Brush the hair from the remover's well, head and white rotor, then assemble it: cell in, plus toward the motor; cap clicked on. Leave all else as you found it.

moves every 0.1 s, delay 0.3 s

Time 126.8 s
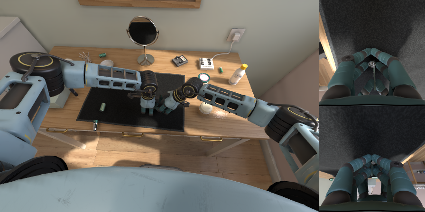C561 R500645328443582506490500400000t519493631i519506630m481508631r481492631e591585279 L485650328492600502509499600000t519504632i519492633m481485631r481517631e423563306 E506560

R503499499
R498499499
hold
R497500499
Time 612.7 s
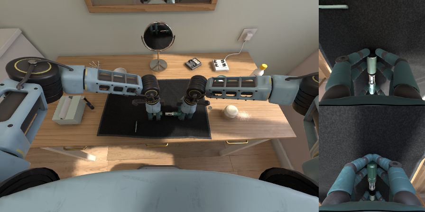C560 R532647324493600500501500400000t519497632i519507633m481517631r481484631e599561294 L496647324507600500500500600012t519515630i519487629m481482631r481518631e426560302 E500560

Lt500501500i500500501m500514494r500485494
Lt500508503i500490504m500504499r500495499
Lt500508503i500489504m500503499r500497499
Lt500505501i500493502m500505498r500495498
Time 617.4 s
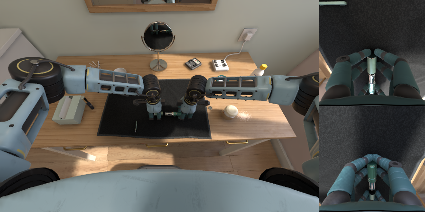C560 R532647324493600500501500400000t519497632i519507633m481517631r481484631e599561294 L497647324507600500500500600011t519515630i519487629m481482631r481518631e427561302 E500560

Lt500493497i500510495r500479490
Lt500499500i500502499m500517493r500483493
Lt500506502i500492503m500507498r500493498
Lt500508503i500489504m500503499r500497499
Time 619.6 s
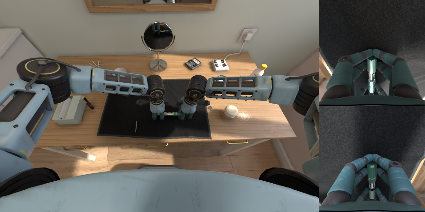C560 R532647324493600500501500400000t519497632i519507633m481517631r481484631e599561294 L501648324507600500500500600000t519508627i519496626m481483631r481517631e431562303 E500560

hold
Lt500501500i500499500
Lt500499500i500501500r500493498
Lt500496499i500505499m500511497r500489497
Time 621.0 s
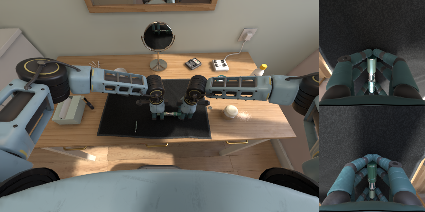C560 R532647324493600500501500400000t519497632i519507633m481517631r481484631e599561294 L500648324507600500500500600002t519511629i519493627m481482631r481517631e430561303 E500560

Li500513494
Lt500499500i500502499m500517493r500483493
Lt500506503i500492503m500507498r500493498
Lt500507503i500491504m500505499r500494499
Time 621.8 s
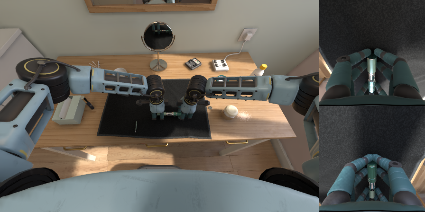C560 R532647324493600500501500400000t519497632i519507633m481517631r481484631e599561294 L500648324507600500500500600007t519513630i519489629m481482631r481517632e430561303 E500560

Li500509495
Lt500499500i500501500m500517494r500484494
Lt500506502i500492503m500507498r500494498
Lt500507503i500491504m500506499r500495499
Lt500504502i500494503m500508498r500493498
Lt500495498i500506497m500517493r500484493
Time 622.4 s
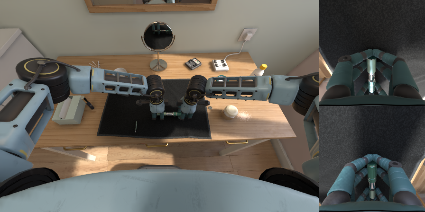C560 R532647324493600500501500400000t519497632i519507633m481517631r481484631e599561294 L500648324507600500500500600000t519508628i519496626m481482631r481516631e430561303 E500560

Lt500488495i500516492m500525489r500476489
Lm500524489
Lt500494497i500510495
Lt500502501i500499501m500514495r500486495
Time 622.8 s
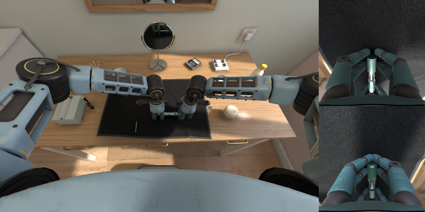C560 R532647324493600500501500400000t519497632i519507633m481517631r481484631e599561294 L500648324507600500500500600001t519510629i519492628m481483631r481517631e430561303 E500560

Lt500507502i500491503m500505498r500495498
Lt500507502i500491503
R500499499 Lt500503501i500496502m500509497r500491497
L500500500t500494498i500508497m500517493r500483493
L501500500t500488495i500516492m500524489r500476489
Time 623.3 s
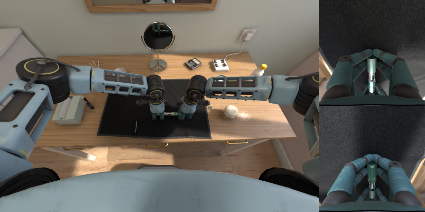C560 R532647324493600500501500400000t519497632i519507633m481517631r481484631e599561294 L500648324507600500500500600000t519510629i519494627m481482631r481517631e430561303 E500560

L503500499i500515493
L505499499t500496498i500506497m500521491r500479491
L506499499t500504502i500496502m500511497r500489497
L506499499t500507503i500491504m500506499r500495499
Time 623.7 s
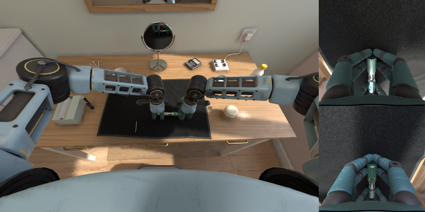C560 R532647324493600500501500400000t519497632i519507633m481517631r481484631e599561294 L500648324507600500500500600000t519508628i519495626m481483631r481516631e430562303 E500560

L506500499
L506499499t500499499i500501499m500513495r500487495
L505499499t500491496i500512494m500521491r500479491
L505499499t500488495i500516492m500525489r500475489
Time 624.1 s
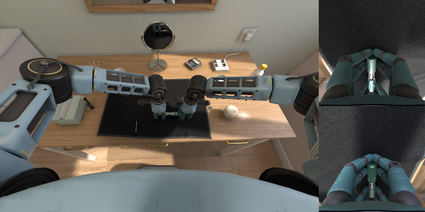C560 R532647324493600500501500400000t519497632i519507633m481517631r481484631e599561294 L502648324507600500500500600002t519511629i519493628m481482631r481517631e431562303 E500560

L505500499
L506500499i500509496
L506499499t500497499i500506497m500521491r500479491
L506499499t500503501i500497501m500512496r500489496
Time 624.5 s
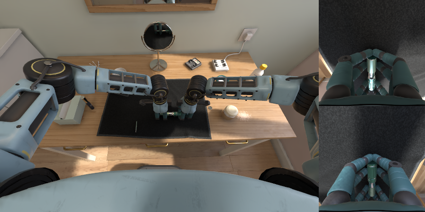C560 R532647324493600500501500400000t519497632i519507633m481517631r481484631e599561294 L504647324507600500500500600000t519507627i519496626m481483631r481516631e433562303 E500560

L505499499t500507502i500492503m500506498r500494498
L505499499t500506502i500492503
L506499499t500499500i500501500m500514495r500486495
L506500499t500491497i500512495m500522491r500478491
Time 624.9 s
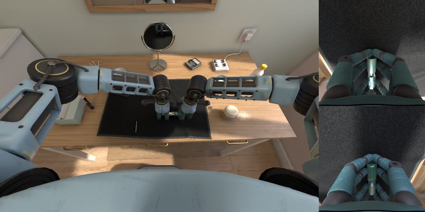C560 R532647324493600500501500400000t519497632i519507633m481517631r481484631e599561294 L506647324507600500500500600000t519508628i519495627m481483631r481516631e435562303 E500560

L506500500t500489496i500516493m500525489r500476489
L505500500i500512494r500476489
L505499499t500499500i500502499m500517494r500484494
Lt500506502i500492503m500507498r500494498
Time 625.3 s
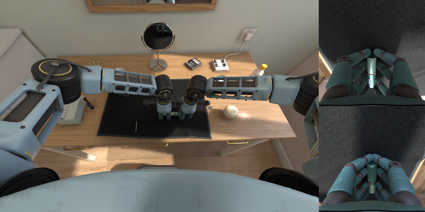C560 R532647324493600500501500400000t519497632i519507633m481517631r481484631e599561294 L508647324507600500500500600000t519509628i519493627m481483631r481516631e437563303 E500560

Lt500506502i500491503m500506498
Lt500503501i500496502m500510497r500491497
Lt500495498i500507497m500518493r500482493
Lt500489495i500516492m500525489r500475489
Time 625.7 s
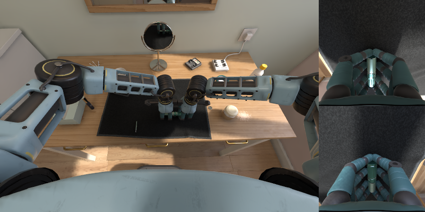C560 R532647324493600500501500400000t519497632i519507633m481517631r481484631e599561294 L510648324507600500500500600000t519509629i519494627m481482632r481517631e438563303 E500560

hold
Li500510495
hold
Lt500499500i500501499m500517493r500484493
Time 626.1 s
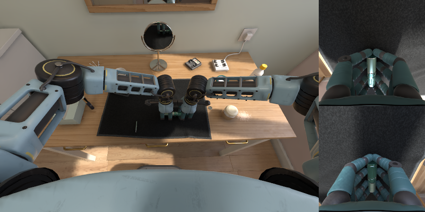C560 R532647324493600500501500400000t519497632i519507633m481517631r481484631e599561294 L510648324507600500500500600000t519508628i519495627m481483631r481516631e438563303 E500560

Lt500506503i500492503m500507498r500494498
Li500492503
Lt500504501i500495502m500509497r500492497
R499499499499500500500t499521487i500467478m500468483r500532483 L501499499501499500500t500492496i500510495m500521491r500479491
R499498500496500500500t499530478i500456462m500456470r500544469 L500498499505499500500t500481490i500527484m500536480r500464480
R498496500492500500500t500531476i500455458m500455466r500546465 L500497498508500500500t500474484i500535473m500546466r500454466
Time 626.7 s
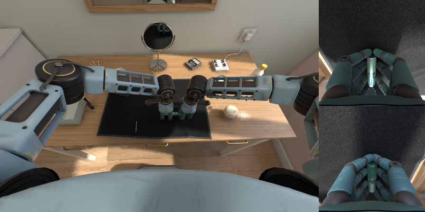C560 R532647324493600500501500400000t519497632i519507633m481517631r481484631e599561294 L510647324507600500500500600006t519512630i519490629m481482632r481517631e438563303 E500560

R498496501490500500500m500455466 L500496498510500500500m500546465
R498497501490500500500 L500497498510500499500i500530476
L501498498507500499500
hold
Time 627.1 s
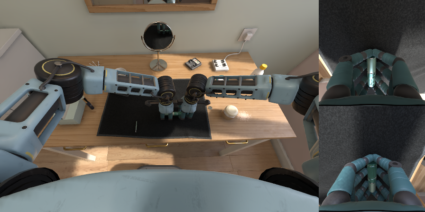C560 R532647324493600496501496400000t519498631i519507633m481516631r481484631e598561294 L510647324506600504499496600000t519506627i519497626m481483631r481515631e438562304 E500560

hold
Lt500480487i500529477
R500499499 L499499499t500484490i500523482m500541472r500460472
Rt499529477 Lt500490494i500516489m500535481r500467481
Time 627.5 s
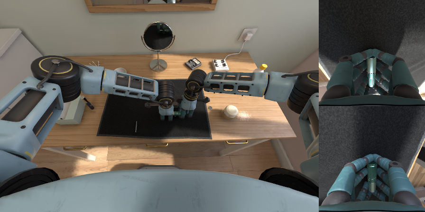C560 R532647324494599488501488401000t519498630i519507633m481516631r481484631e596562295 L510647324507599513499487599000t519506627i519497626m481483631r481515631e438561304 E500560

Rt499528477i500456458 Lt500496498i500507495m500527488r500475488
Rt500527477 Lt500502501i500498500m500517494r500484494
Rt500526478i500457458 Lt500509503i500489504m500508498r500494498
Rt500524480i500460462m500457469r500543468 Lm500508498
Rt500519486i500467473m500463478r500537477 L500500499t500499499i500502499m500518493r500484493
Rt500514491i500475482m500471485r500530485 Lt500483491i500523486m500535481r500466481
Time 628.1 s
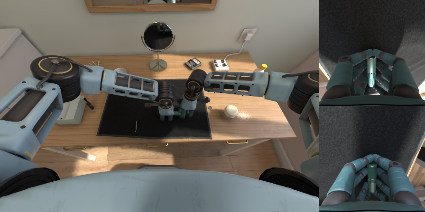C560 R532646324493599488501488401000t519498629i519506632m481516631r481484631e596562295 L510647324507599513500487599000t519509628i519495626m481482632r481516631e437561304 E500560

R499500499t500508495i500484490m500479491r500521491 Lt500473483i500536471m500547465r500455466
R498500499t500502498i500494496m500489496r500511496 Lt500479486i500529476r500455465
Rt500499500i500499499m500493498r500507498 L501499499t500485491i500521484m500541471r500460472
R497499499t500499500m500493498 Lt500491495i500513491m500534480r500467480
